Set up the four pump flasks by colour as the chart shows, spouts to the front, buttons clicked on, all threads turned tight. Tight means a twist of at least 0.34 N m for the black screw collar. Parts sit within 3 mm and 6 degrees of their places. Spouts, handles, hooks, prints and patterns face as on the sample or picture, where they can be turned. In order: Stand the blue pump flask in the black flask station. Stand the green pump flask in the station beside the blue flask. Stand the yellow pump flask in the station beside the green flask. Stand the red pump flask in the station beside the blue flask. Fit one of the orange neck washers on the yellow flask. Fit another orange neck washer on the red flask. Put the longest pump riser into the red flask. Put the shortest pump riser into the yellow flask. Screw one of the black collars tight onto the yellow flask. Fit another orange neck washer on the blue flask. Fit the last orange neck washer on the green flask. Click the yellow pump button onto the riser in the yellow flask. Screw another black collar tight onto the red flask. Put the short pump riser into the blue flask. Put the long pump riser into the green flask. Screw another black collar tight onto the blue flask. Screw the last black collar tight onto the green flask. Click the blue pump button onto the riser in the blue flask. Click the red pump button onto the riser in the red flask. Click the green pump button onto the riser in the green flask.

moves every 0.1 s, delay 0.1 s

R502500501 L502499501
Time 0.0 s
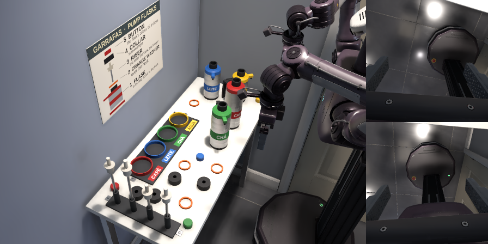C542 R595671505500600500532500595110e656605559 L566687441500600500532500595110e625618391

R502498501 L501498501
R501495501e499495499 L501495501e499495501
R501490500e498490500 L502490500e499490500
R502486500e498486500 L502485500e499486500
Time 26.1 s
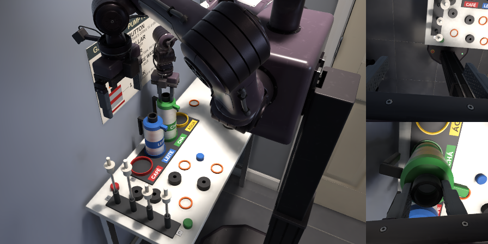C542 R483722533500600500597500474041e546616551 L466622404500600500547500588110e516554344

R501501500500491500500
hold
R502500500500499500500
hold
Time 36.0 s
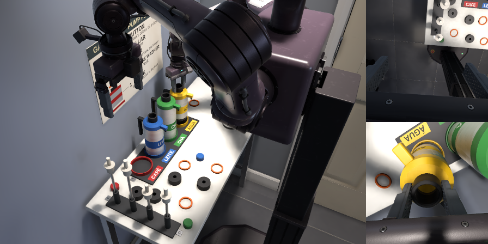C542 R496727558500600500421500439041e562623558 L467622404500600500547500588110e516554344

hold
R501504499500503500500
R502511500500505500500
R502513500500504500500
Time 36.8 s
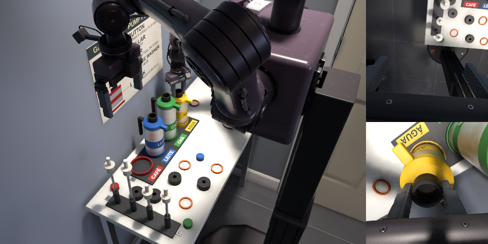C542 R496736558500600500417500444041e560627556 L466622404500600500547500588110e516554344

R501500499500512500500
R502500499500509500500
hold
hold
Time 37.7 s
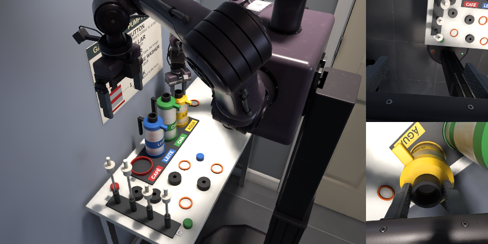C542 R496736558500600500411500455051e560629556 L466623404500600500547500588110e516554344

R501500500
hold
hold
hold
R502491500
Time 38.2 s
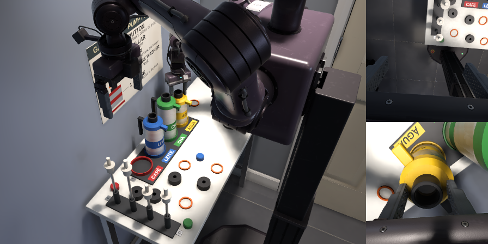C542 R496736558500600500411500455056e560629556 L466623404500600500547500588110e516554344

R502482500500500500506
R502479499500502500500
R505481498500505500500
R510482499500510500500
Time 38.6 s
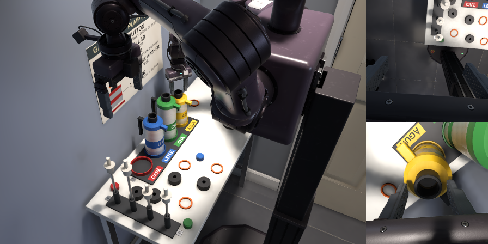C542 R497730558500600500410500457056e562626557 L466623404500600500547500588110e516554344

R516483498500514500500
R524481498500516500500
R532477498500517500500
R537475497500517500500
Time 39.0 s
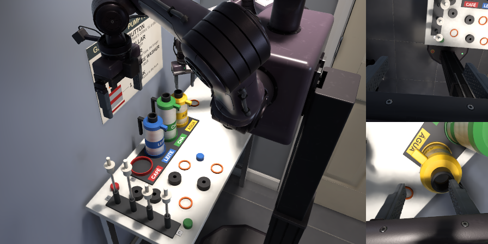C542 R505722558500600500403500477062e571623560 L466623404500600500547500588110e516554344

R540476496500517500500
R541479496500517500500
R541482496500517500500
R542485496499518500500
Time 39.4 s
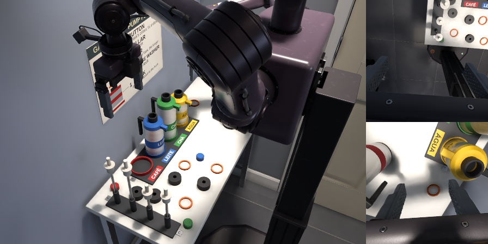C542 R522712556499600501400499503062e589619562 L467622404500600500547500588110e516554344

R544488497499518499500
R546490497500517499500
R547493496500517500500
R548495496500517500500
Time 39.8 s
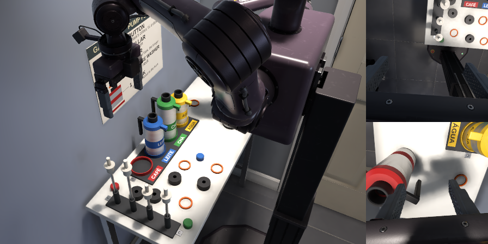C542 R542707555500600500405500530062e609616558 L466623404500600500547500588110e516554345

R546496497500516500500
R537497498500512500500e532495482
R525499498500508500500e521498487
R512500498e509501495
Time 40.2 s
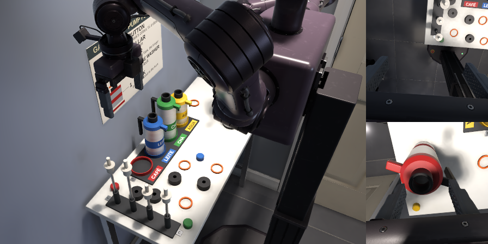C542 R560706555500600501413499550062e628612549 L467622404500600500547500588110e516554345

R503499499499501499500
hold
R500499499500500500500
R501501499
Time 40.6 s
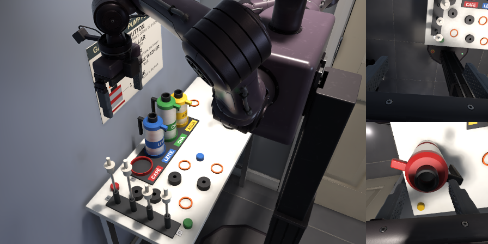C542 R561706555500600500414500552062e630612548 L466623404500600500547500588110e516553345

R502507498
R501513498
R500518499
R500520500
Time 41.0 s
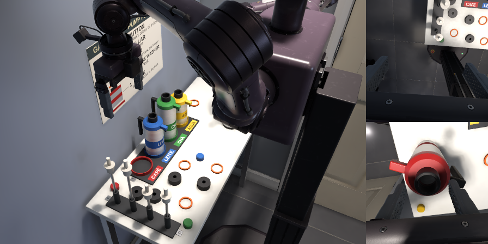C542 R562710554500600500414500552062e629612548 L467622404500600500547500588110e516553345

R500517500
R501512499
R501505498
hold
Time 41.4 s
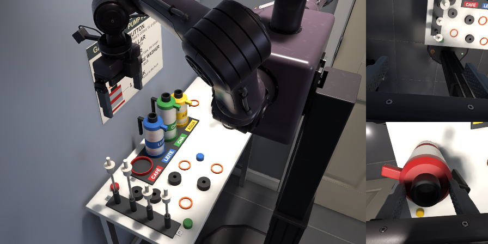C542 R561717555500600500414500552062e626613550 L466623404500600500547500588110e516553345

hold
R500499499501500500460
R500499499501500500460
R500500499500500500460
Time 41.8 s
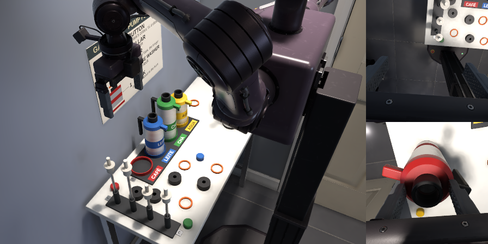C542 R561717555500600501414500552062e626613550 L467622404500600500547500588110e516553345

R500500499500501500460
R501499499500500500460
R501499499500500500490
R501498499500500500490
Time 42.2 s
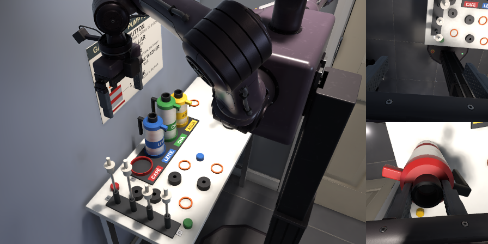C542 R561717555500600500414500552041e626613550 L466622404500600500547500588110e516553345

R500491498500500500490
R498483496
R490480489500499501500
R481481479500497501500
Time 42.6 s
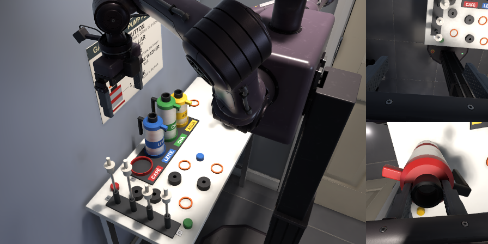C542 R561713554500600500415500552041e627612550 L466622405500600500547500588110e516553345

R472485468500497500500
R466487463500497500500
R465488461
R465488460500498501500
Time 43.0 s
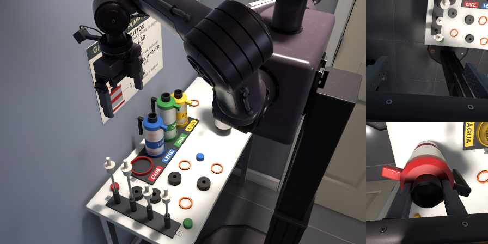C542 R548707540501600500412501548041e617614555 L466622404500600500547500588110e516553345

R467488459500498501500e449503515
R467488459500498501500
R468487460500498501500e441495507
R467487459500498501500e436486502
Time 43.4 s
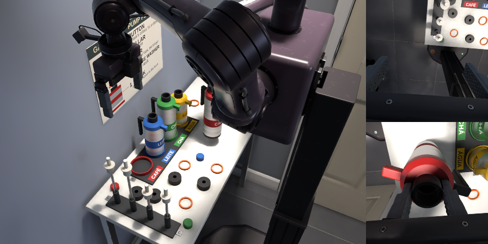C542 R533703523500600501411500546041e595616561 L466622404500600500547500588110e516554345

R467487460500498500500e435477496
R467487460500497500500e435472488
R467486461500497501500e439467480
R466486462500497501500e444466474
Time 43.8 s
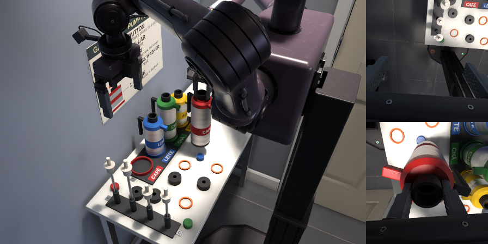C542 R518699506501600500409501542041e566608559 L466623404500600500547500588110e516554345

R465487464500497501500e449475470
R463488466500497501500
R460491469500497501500
R457495473500497501500e463493467
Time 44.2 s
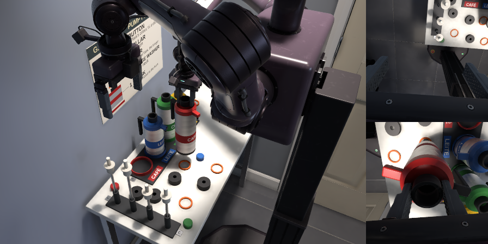C542 R501694490501600500408500538041e543597547 L466623404500600500547500588110e516554344

R454499479500497501500e467490465
R452503486500497501500e471496466
R453510493500497501500e475505470
R453514499500497502500e477514472
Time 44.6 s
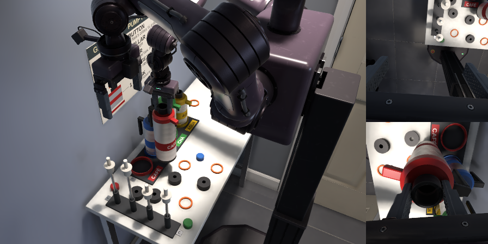C542 R480696481501600500406501534041e528595532 L466623404500600500547500588110e516554344

R455517504500497501500e479522474
R458517505500498501500e481522473
R467514505500498501500e485514474
R478508504
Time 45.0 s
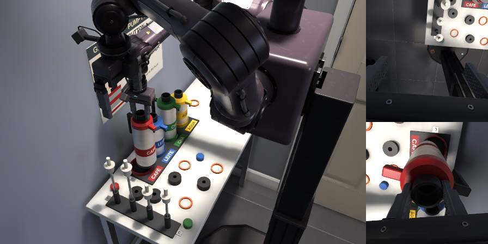C542 R460704482500600500405500530041e519603520 L466623404500600500547500588110e516553344

R491502503
hold
hold
R502497502
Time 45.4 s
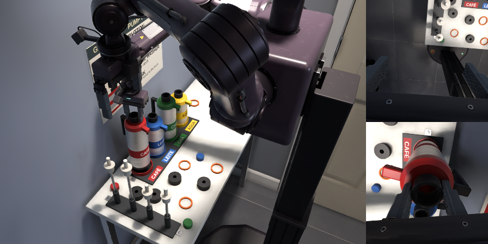C542 R456706483500600500404500529041e516605515 L466623404500600500547500588110e516554344

hold
R501499500
R503505500500497500500
R504511500500495500500
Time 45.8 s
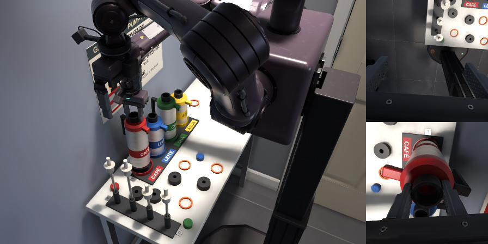C542 R456707483500600500404500529041e516606515 L466623404500600500547500588110e516554344

R504512501500496500500
R502511501500498500500
R502510501
R502509500501498500500
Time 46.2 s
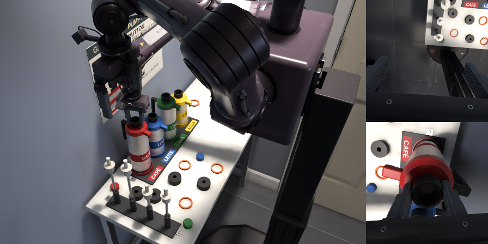C542 R456713483500600500403500524041e516609514 L466623404500600500547500588110e516554344

R502504500501493500500
R502501501500488500500
R503501502500491500500
hold
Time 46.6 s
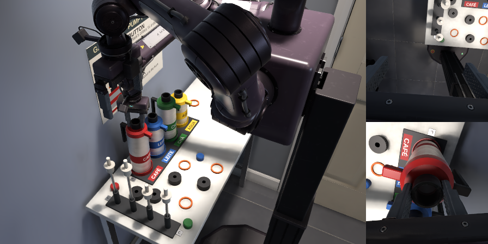C542 R456715483500600501401500513041e515610513 L466623403500600500547500588110e516554344

R502501501
R502501501
R502503501500500500514
hold
hold
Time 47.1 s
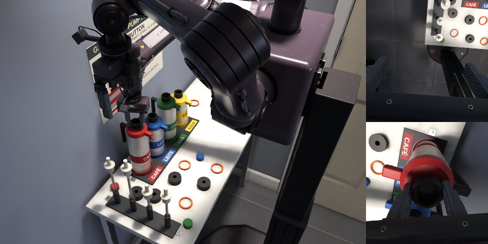C542 R456715483500600501401500512041e515610513 L466623404500600500547500588110e516554345

hold
hold
hold
hold
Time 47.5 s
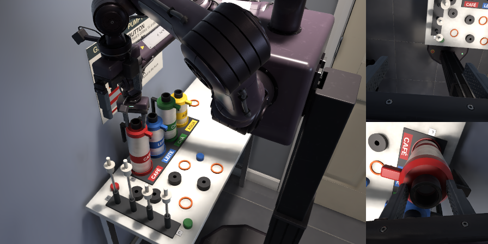C542 R456715483500600500401500511055e515610513 L466623404500600500547500588110e516554345

hold
R503491500
R504480500500501500513
R507474500500504500500
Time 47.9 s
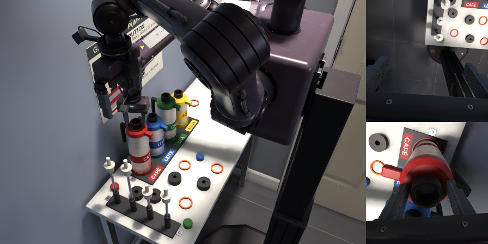C542 R456714483500600500401500511055e515609513 L466623404500600500547500588110e516554344

R514475498500508500500
R527482496500512500500e510489519
R540491494500515500500e512492522
R546503494500517500500
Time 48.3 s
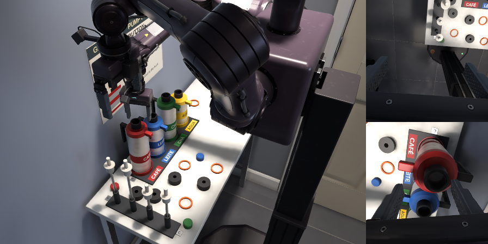C542 R462704482500600501403500523068e519603520 L466623404500600500547499588110e516554344

R547513495500518500500
R545521496500518500500
R542526497499518500500
R541531499499518500500
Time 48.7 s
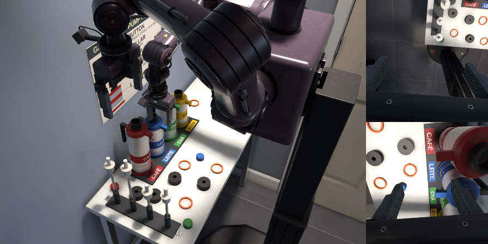C542 R482709480500600501412499548068e524606530 L466623404500600500547500588110e516554344

R540533500500518500500e508521511
R539534501500518500500
R539535501500518500500
R538536502500518500500
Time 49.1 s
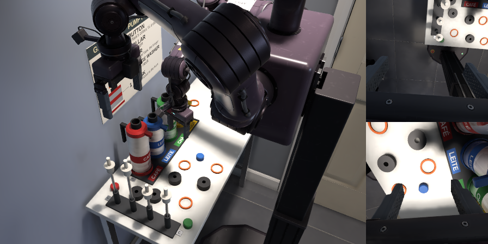C542 R499724479500600501429499570068e528617536 L466623404500600500547499588110e516554345

R537537503500518500500
R537538502499518500500
R537538502499518500500e515527505
R536538503500518500500
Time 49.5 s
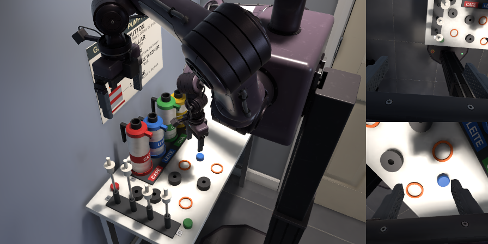C542 R515740480500600500451500587068e534630539 L466623404500600500547500588110e516554345

R534537503500518500500e523532505
R534537503500517500500e530535507
R532536503500517500500e533533506
R526528503500513501500e529526504
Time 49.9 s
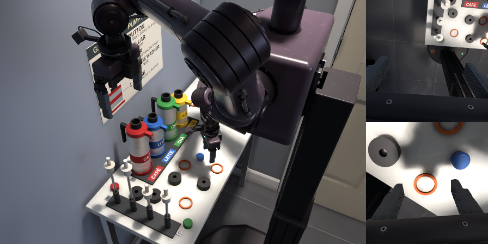C542 R530757481500600500477500597068e544644541 L466623404500600500547500588110e516554344

R518519502500509501500e520516502
R509509501500505500500
R503502499
hold
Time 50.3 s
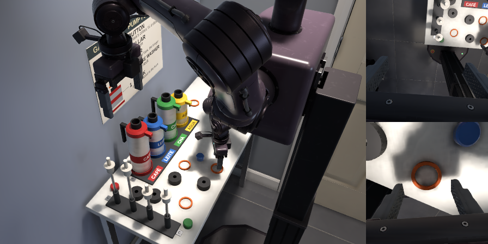C542 R538766482500600501492500600068e553652542 L467622404500600500547500588110e516553345

hold
hold
hold
R502500501
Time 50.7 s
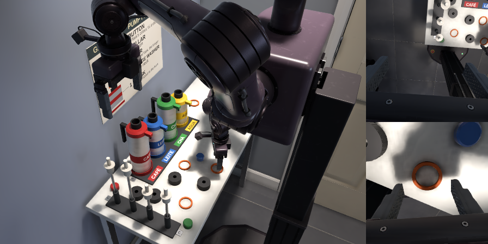C542 R538767482500600500492500600068e553652542 L466623404500600500547500588110e516554345

R502500502
hold
hold
hold
R501507500
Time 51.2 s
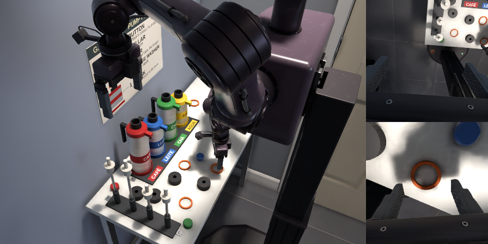C542 R538767483500600500492500600068e553652543 L466623404500600500547500588110e516554345

R501514500
R501519499
R501520499
R501517499
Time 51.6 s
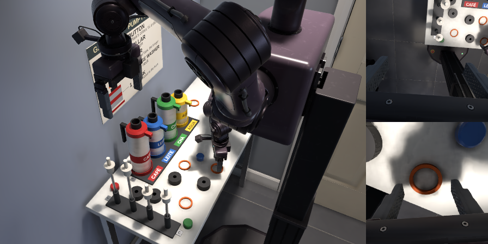C542 R538772482500600501492500600068e553655541 L466623404500600500547500588110e516554345

R501512500
hold
R501501500
R501500500
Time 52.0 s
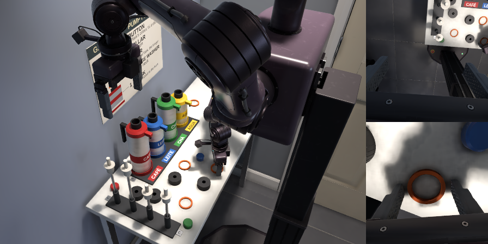C542 R538778482500600500492500600068e553657538 L466623404500600500547500588110e516554345

R501500500500500501480
hold
R501499500500500500500
hold
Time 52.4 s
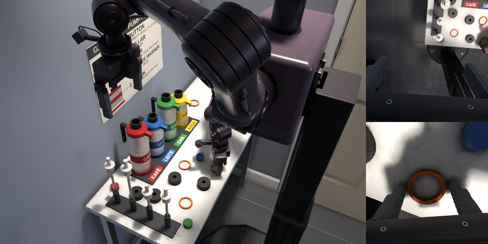C542 R538778482500600500492499600058e554657538 L466623404500600500547500588110e516554345

hold
R501500500
R501495500500500500492
R501486500
R499478504
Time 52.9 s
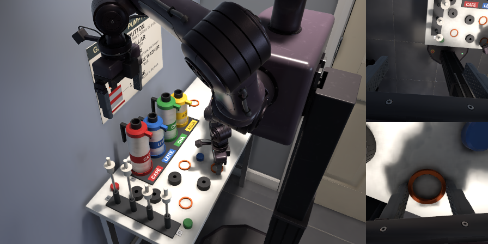C542 R538777482500600500492500600054e554657539 L466623404500600500547500588110e516554345

R497473510500502500500
R492471519500503500500
R487470529500503500500
R484470535500503500500
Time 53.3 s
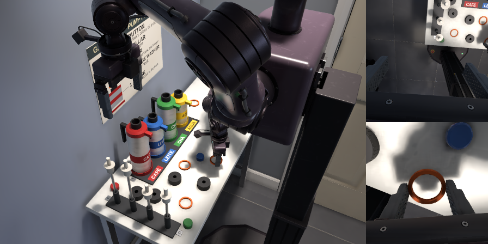C542 R536766487500600500494500600054e556651545 L466623404500600500547500588110e516554345

R482470537500503500500e510471518
R482471537500503500500e510472516
R482471537500503500500e511474514
R482472538500503500500
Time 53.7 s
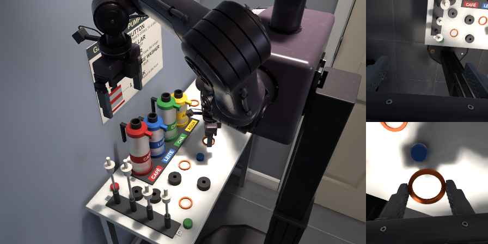C542 R528752503500600500499500600054e562638554 L466623404500600500547500588110e516553345

R481473538500503500500
R480474538500504500500
R480474538501504500500
R479474538501505500500
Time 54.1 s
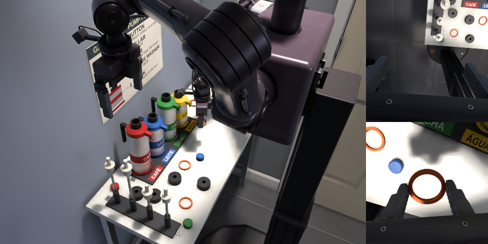C542 R519740520500600500504500600054e568629558 L466623404500600500547500588110e516554345

R478474537500506500500e499485502
R478475538500508500500e496485501
R477478539500510500500
R477486540500510500500
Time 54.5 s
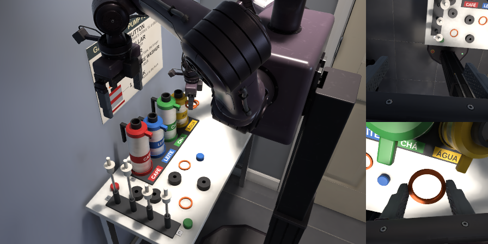C542 R509729537500600500513500599054e569622560 L466622404500600500547500588110e516553344

R476495540500509500500
R479501535501507500500
R484502526501505500500
R490501515500503500500
